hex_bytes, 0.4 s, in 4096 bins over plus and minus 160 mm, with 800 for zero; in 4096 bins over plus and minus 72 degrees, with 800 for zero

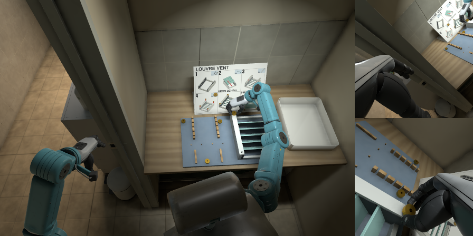R 284 1121 811, 0 100 0, -99 0 15, 20, tips 15 29 124, 21 64 125, 4 64 125. L -290 707 332, 0 100 0, -8 0 -100, 96, tips 15 12 123, 21 -106 124, 4 -106 125. Base. Camera 1216, -3 82 57, 100 4 0

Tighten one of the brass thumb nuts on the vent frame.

800800800801800C10F4A8077F58028028038027FF7F27FB800800800800800800000800800800800800800800800800800800800
